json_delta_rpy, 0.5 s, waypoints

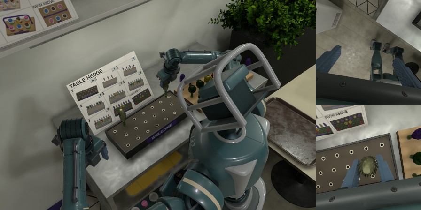R 463 -312 1053, 32 -11 -94, -31 -95 1, 34. L 361 297 1183, 1 0 -100, 0 -100 0, 110. Base. Camera -81 519 1897, 41 -57 -71, -84 -53 -6

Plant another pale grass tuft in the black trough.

{"right": {"position": {"x": 62.1, "y": 98.3, "z": -20.0}, "rotation": {"roll": -0.1, "pitch": 0.7, "yaw": -1.1}, "grip": 0.00}, "left": {"position": {"x": 0.4, "y": 1.0, "z": 0.2}, "rotation": {"roll": 0.0, "pitch": 0.5, "yaw": 0.1}}, "base": {"forward": -0.2, "left": -0.4, "turn_left": 0.0}}
